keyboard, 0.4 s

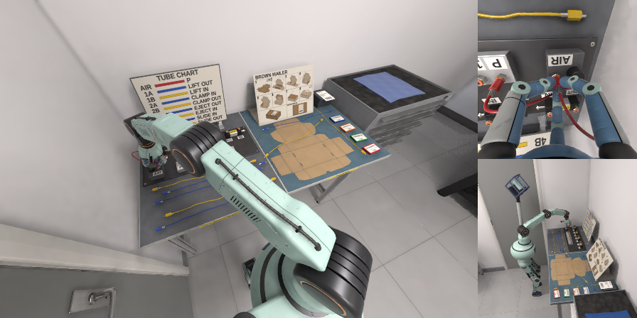R -400 632 448, -17 98 2, -97 -17 17, 9, tips 0 -12 146, 10 7 147, -12 7 147. Base. Head -20 53. Camera 709, 0 80 60, 100 0 0

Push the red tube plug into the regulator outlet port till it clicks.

> r8 z19 thumb 0 -9 1 index 10 4 0 middle -6 4 0
